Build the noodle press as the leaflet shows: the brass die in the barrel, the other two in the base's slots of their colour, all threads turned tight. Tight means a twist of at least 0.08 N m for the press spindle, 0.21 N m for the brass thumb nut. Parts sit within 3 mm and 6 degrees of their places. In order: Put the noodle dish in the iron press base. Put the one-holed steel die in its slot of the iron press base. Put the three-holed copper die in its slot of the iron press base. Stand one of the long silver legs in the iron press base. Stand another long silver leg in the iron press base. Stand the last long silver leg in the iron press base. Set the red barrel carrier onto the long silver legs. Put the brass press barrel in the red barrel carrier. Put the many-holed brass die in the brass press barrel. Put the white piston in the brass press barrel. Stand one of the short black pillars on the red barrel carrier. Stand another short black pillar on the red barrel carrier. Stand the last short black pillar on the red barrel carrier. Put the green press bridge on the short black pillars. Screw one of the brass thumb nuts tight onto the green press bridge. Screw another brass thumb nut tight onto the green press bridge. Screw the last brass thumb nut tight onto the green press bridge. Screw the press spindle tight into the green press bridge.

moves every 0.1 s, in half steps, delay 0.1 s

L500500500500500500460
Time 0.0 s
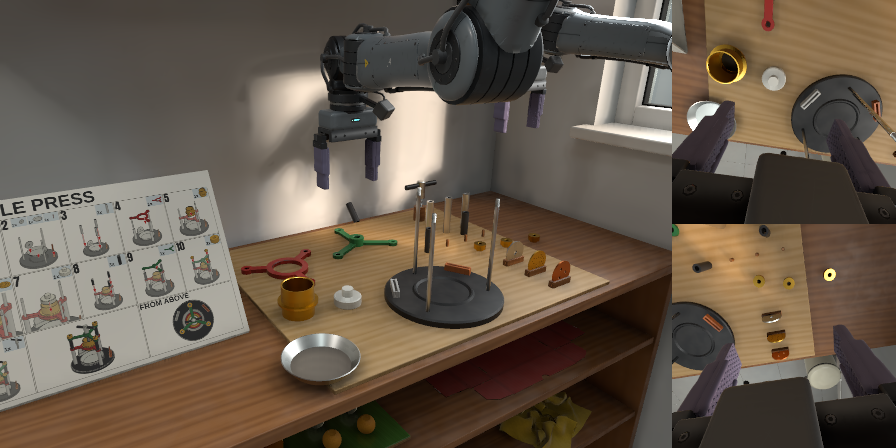C522 R600553533500600500586500551094e642507453 L505566477500600500586500551094e539507393

L502508488502506502460
L503520468505514509460
L503536440506524515500
L504546420507532519460
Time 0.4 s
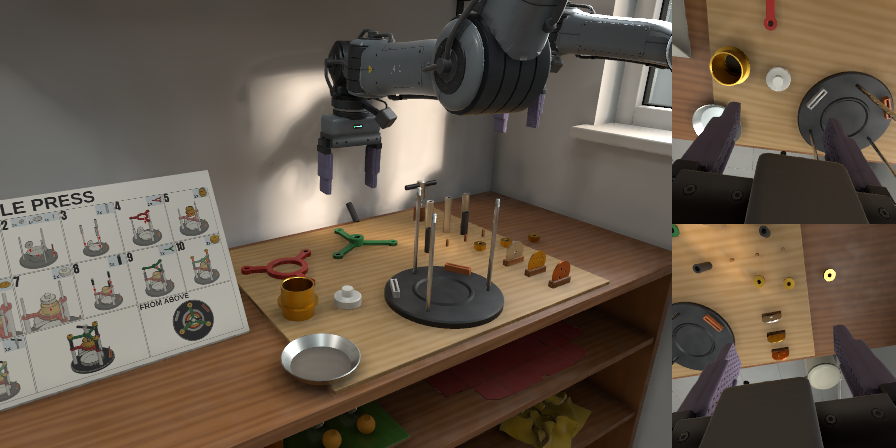C522 R600553533500600500586500551094e642507453 L506569472495600502589503545076e540509388

L506552410508538524460
L507556406506540525460
L509556404504542527473
L509556404504542529500
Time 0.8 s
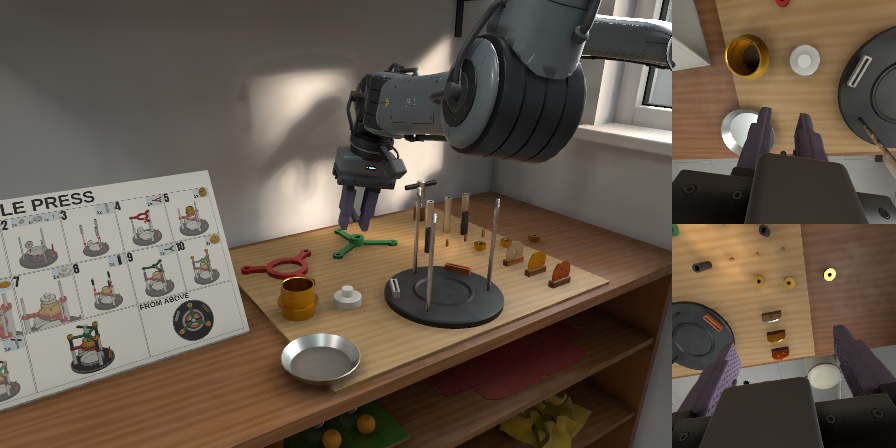C522 R600553533500600500586500551094e642507453 L507581452479597511597519518019e537515362

L509556404504540529500
L509556406502538529500
L509560406497538530500
L508564408495538532500
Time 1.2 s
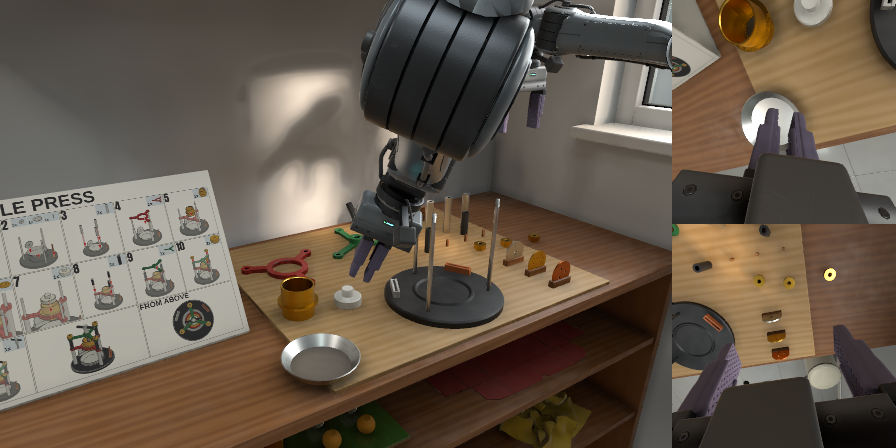C522 R600553533500600500586500551094e642507453 L510593431462590521591540489013e519507340

L508566412495536532500
L509564418493532529500
L505556440494524523500
L499544469498514516500
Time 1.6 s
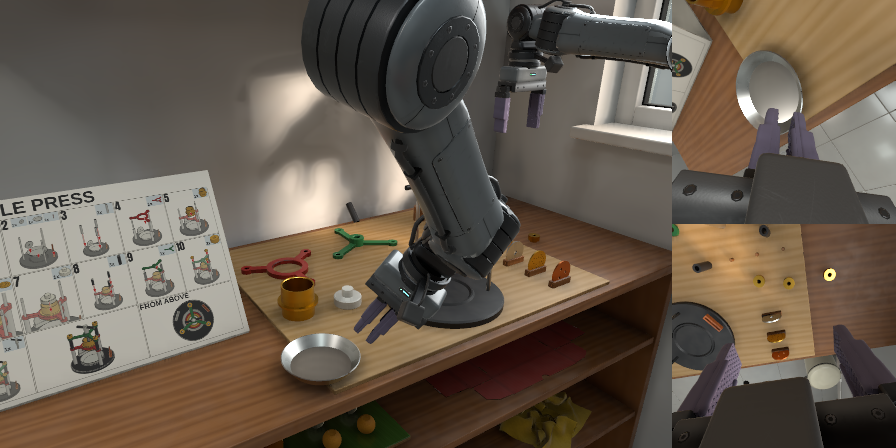C522 R600553533500600500586500551094e642507453 L511607413449581528574558465013e510502340

L496528489499506508500
hold
hold
L498504502
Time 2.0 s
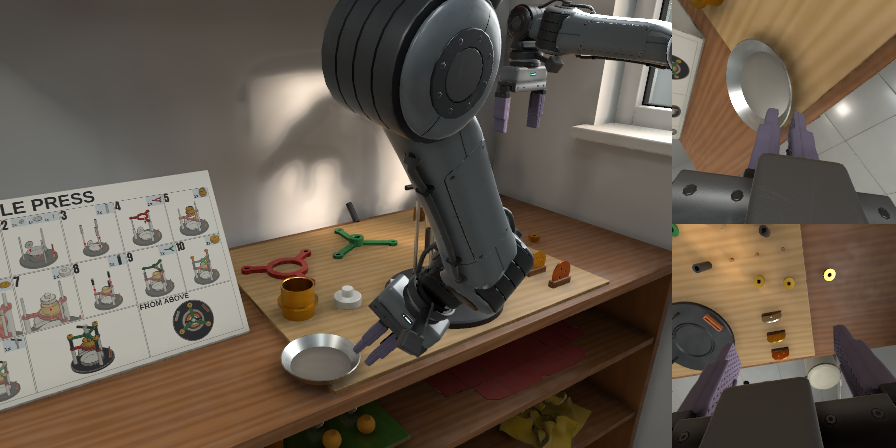C522 R600553533500600500586500551094e642507453 L510612410446579530569562462013e513505342

L489524504498500500500
L480544511
L478544513
L480534511
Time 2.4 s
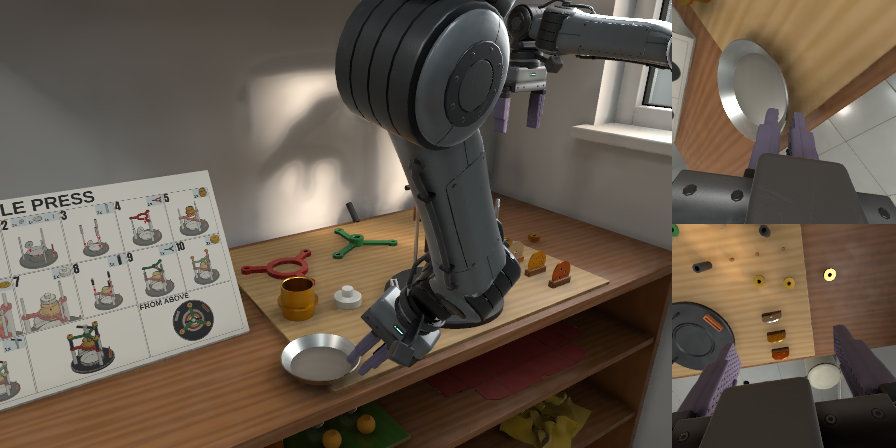C522 R600553533500600500586500551094e642507453 L507619412446579530569562461013e516506344

L489520506
hold
hold
L497506504500500500488
hold
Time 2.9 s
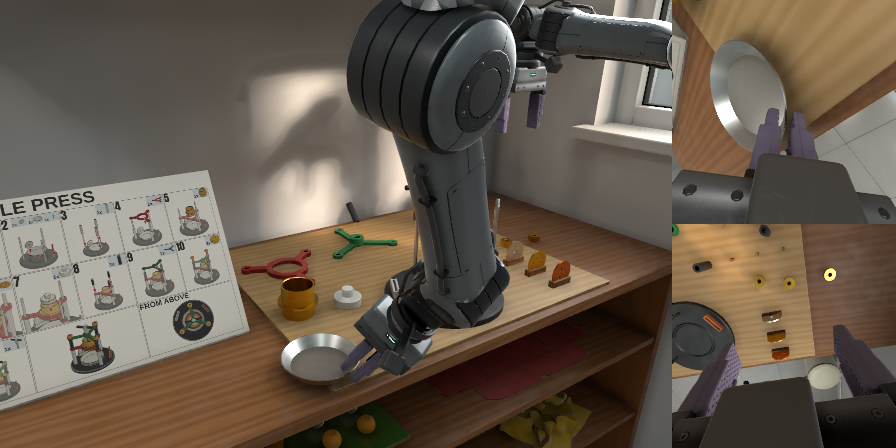C522 R600553533500600500586500551094e642507453 L506621413446579530569561461012e517508346

hold
hold
hold
hold
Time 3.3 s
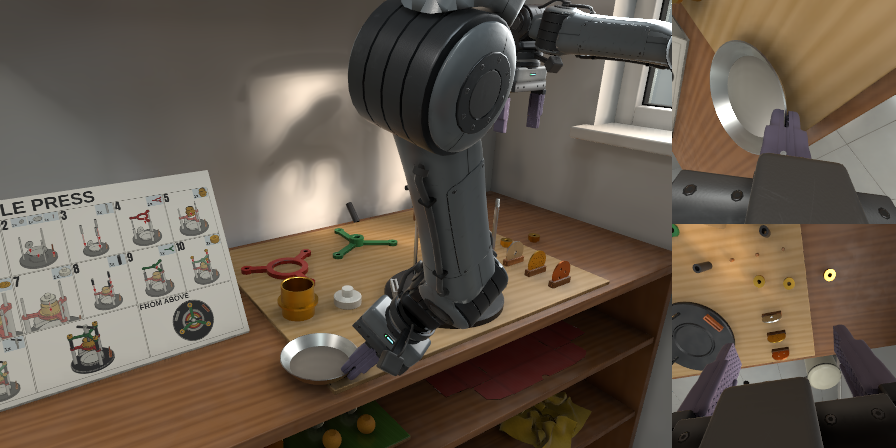C522 R600553533500600500586500551094e642507453 L505622413446579530569562462003e518508347

L502498498
L502476500
L499446504500502500500
L499416516500506500500
L505398531500508500500
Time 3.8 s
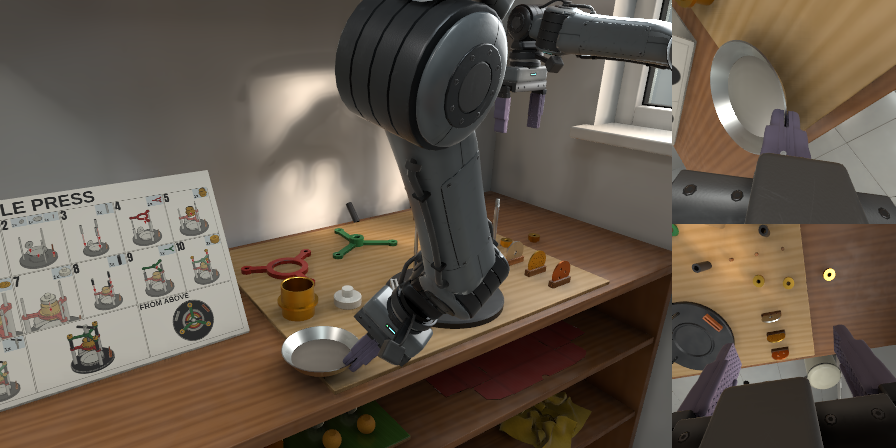C522 R600553533500600500586500551094e642507453 L505616413447579530569561461003e514506344

L508392550500508500500
L510392562500510500500
L512394567500510500500
L512396567500510500500
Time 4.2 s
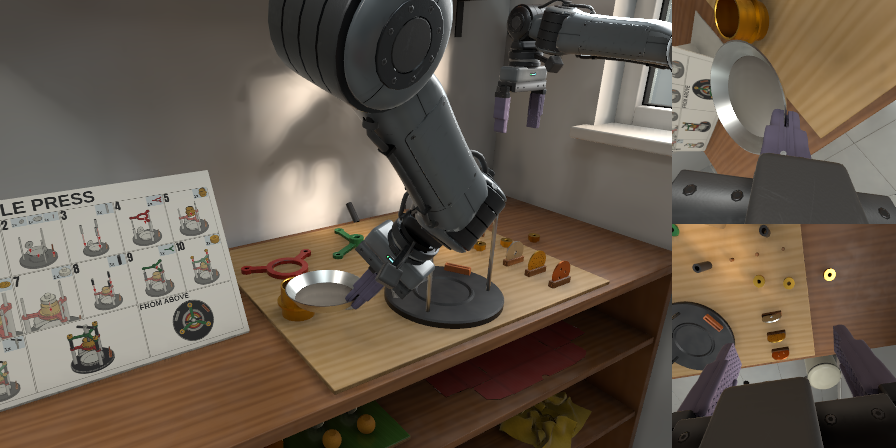C522 R600553533500600500586500551094e642507453 L507593423449580533566560456003e504498341

L512396567500510500500
L514396567500510500500
L516396567500508500500
L522400566500510500500
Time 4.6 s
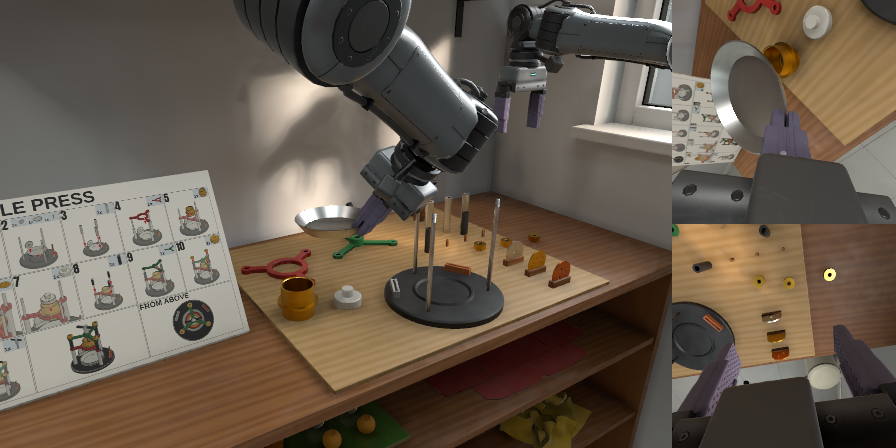C522 R600553533500600500586500551094e642507453 L510570437452580536563560451003e498494345

L540408565500512500500
L563420561500512500500
L589440552502510500500
L607464541502510500500
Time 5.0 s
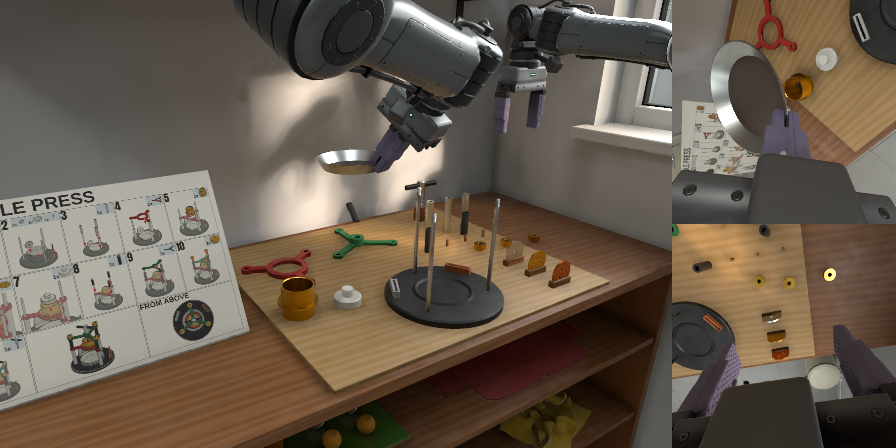C522 R600553533500600500586500551094e642507453 L519550451456580540559559445003e496494356

L617488530500512500500
L620510521500512498500
L611540517500512500500
L593568515500512500500
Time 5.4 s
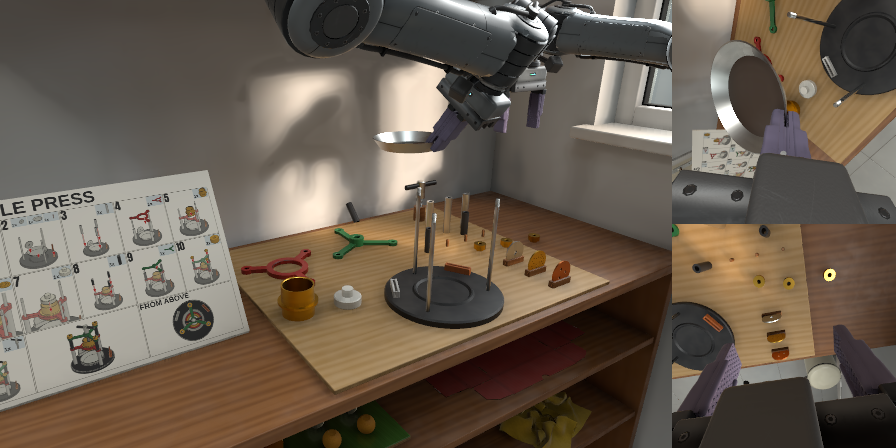C522 R600553533500600500586500551094e642507453 L544546459459580544554560441003e498492379

L565596510500512500500
L536614504502512500500
L514620502502512498500
L502622500502510498500
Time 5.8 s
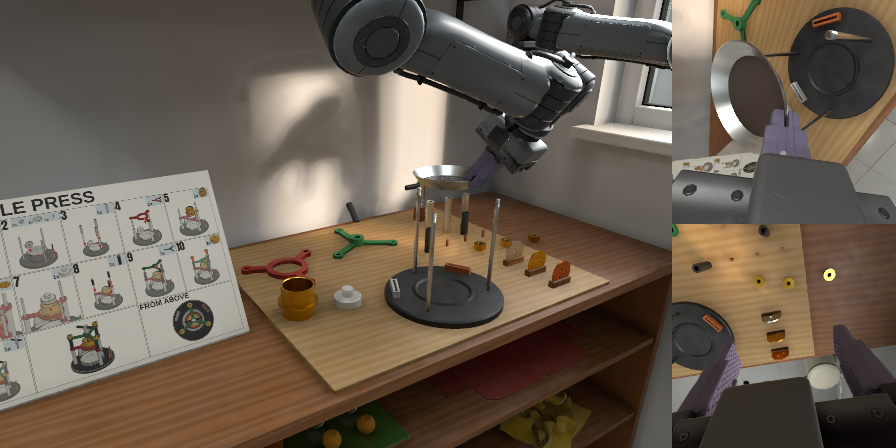C522 R600553533500600500586500551094e642507453 L559566461462580548548561437003e509497387

L500626498500510500500
L500624500502510500500
L500618500502510500500
L498608498500508500500
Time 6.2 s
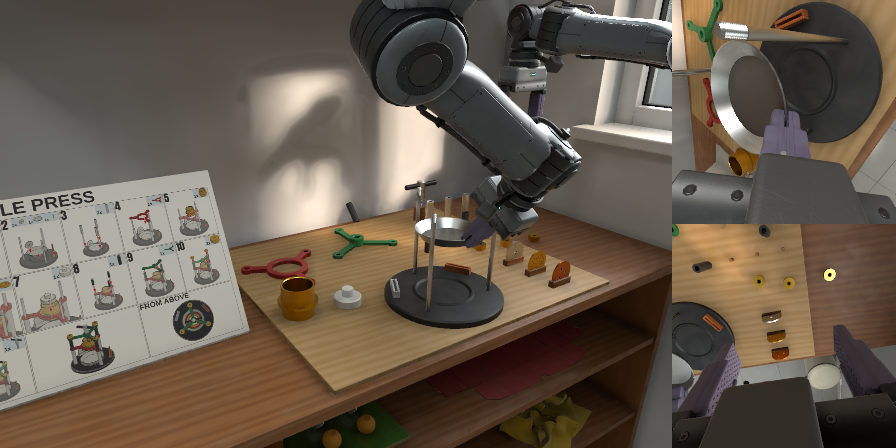C522 R600553533500600500586500551094e642507453 L559593462466579551543561434003e520504384

L498584498500504500500
L498558498
L498530498500502500500
hold
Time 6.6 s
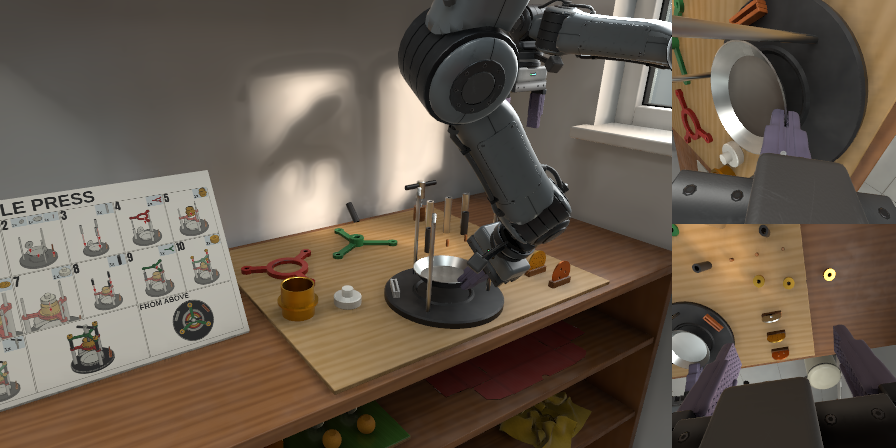C522 R600553533500600500586500551094e642507453 L559612462468579553541562432003e532509384

hold
hold
L500520498
L500538498502500502500
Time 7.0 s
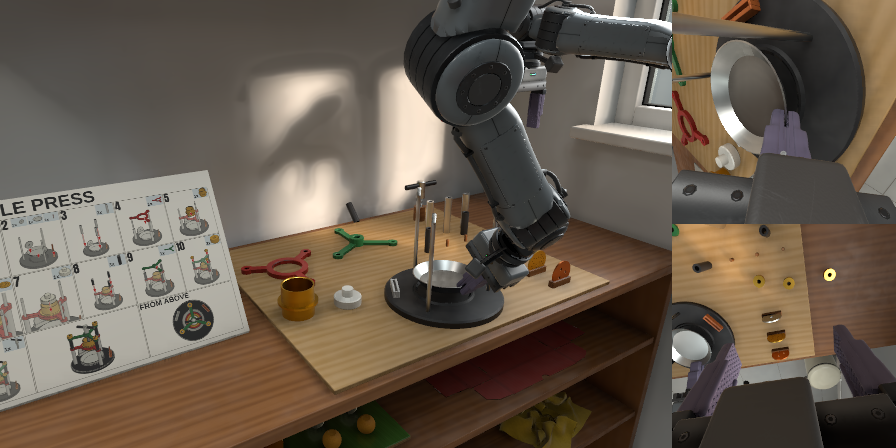C522 R600553533500600500586500551094e642507453 L559613462469579553540561432003e534509384

L502528498
hold
hold
hold
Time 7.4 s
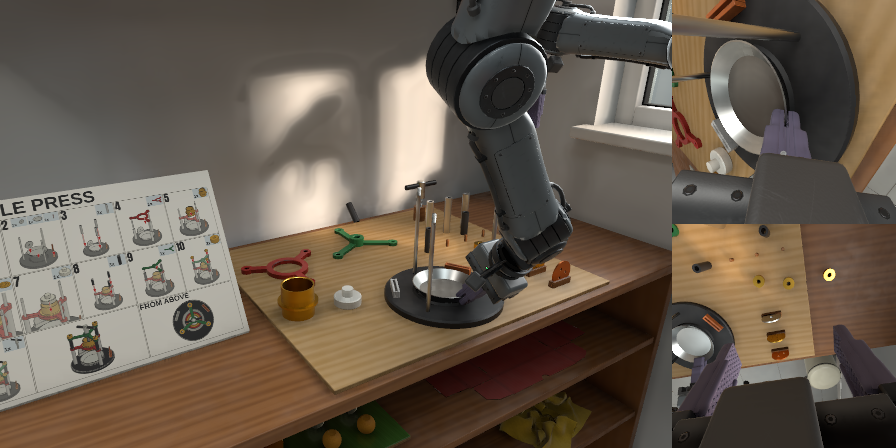C522 R600553533500600500586500551094e642507453 L559618462468578553540562433003e538510385

L500502498500500500510
hold
hold
hold
hold
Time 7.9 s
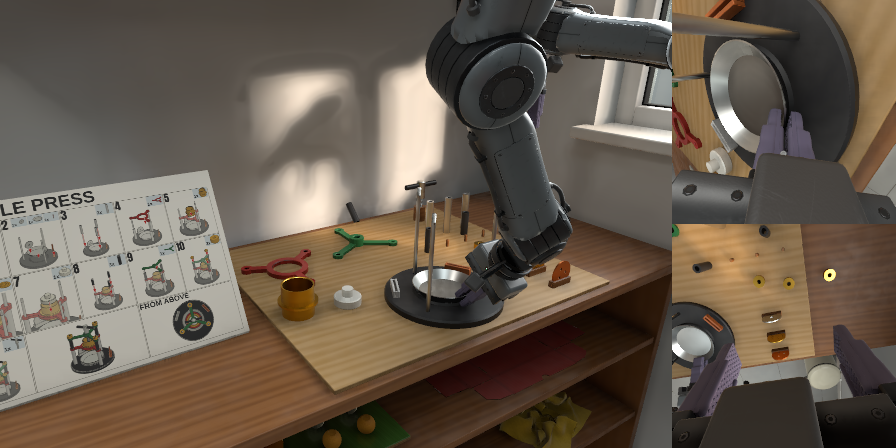C522 R600553533500600500586500551094e642507453 L559618462468578554540563433012e538510385

hold
L501502496498500500500
L503502496e507504491
Le518510478
Le524514473
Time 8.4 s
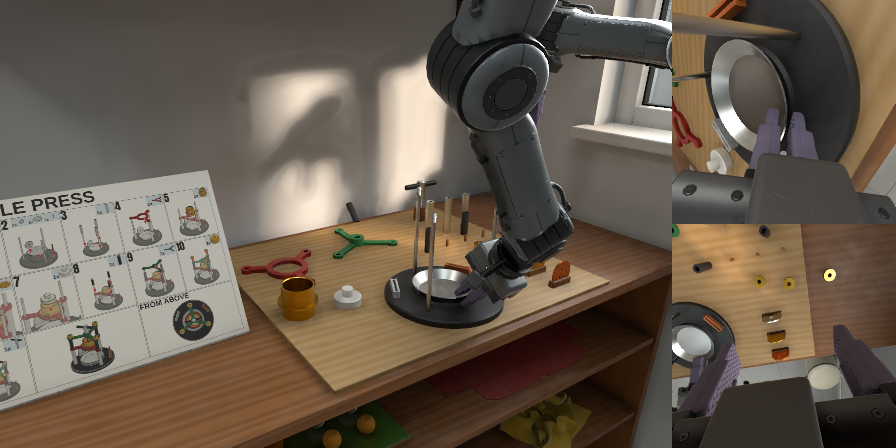C522 R600553533500600500586500551094e642507453 L559618462468578553540562433012e538510384

Le527514472
Le531512472
Le532510475
Le534510477
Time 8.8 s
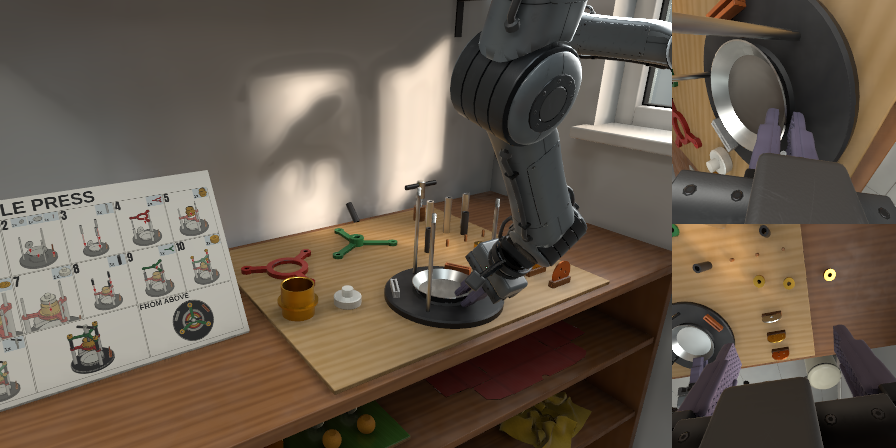C522 R600553533500600500586500551094e642507453 L559618462468578553540562432012e544513378

Le534508479
L506488491
L511470481e490506462
L511450471501492494500
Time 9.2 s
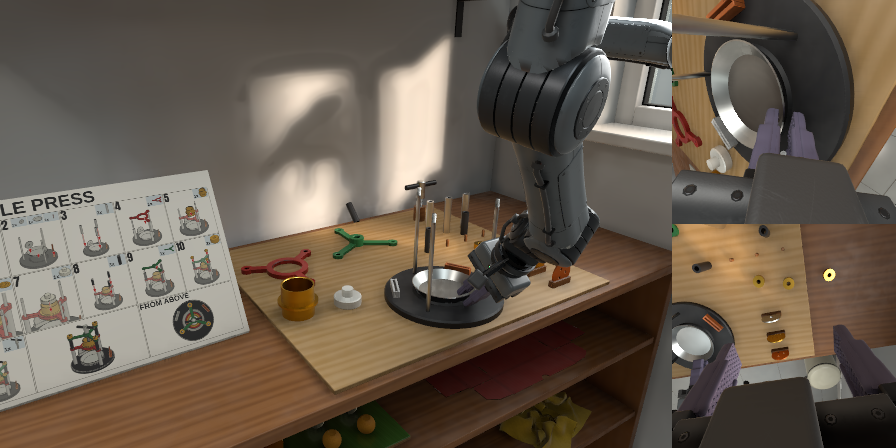C522 R600553533500600500586500551094e642507453 L561616460468579553540562432013e548515373

L512438461500482486500
L498428449498472475500
L478422436497462467500
L457422426495454467500
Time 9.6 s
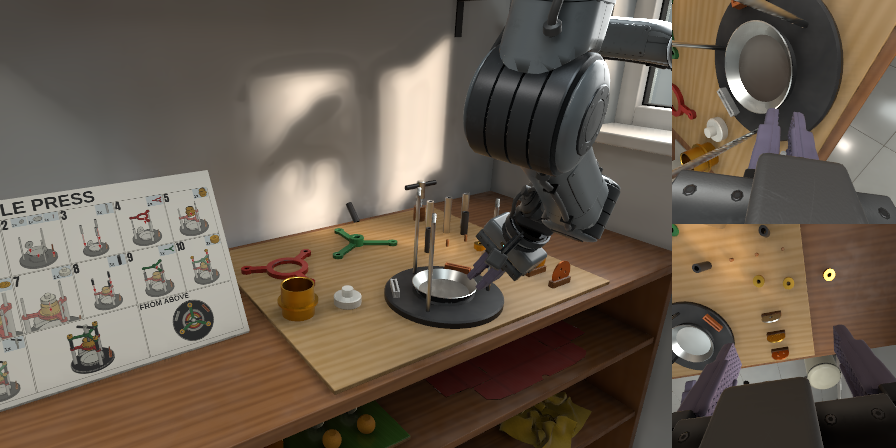C522 R600553533500600500586500551094e642507453 L561602450472583547558554439013e542515359

L447426427493452467500
L442428428493452469500
L439428424492452470500
L442432420492450472500
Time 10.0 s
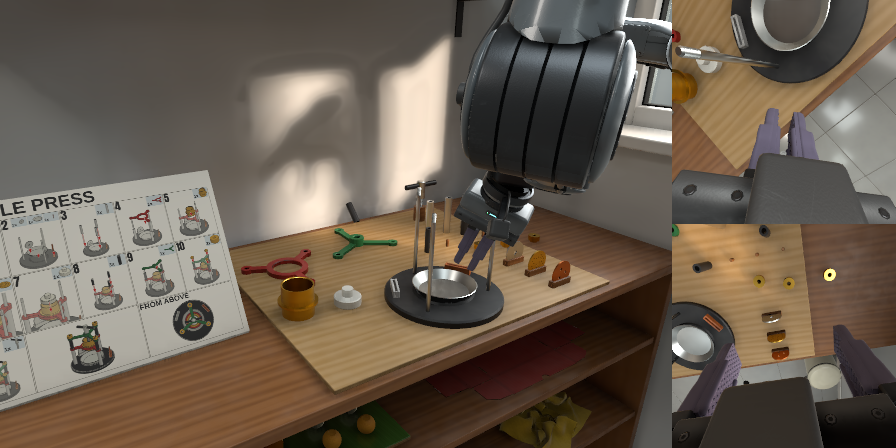C522 R600553533500600500586500551094e642507453 L550585434479592534587533463013e535512337

L442436420490448472500
L440442416490448474500
L437448409487448478500
L436456405485448481500
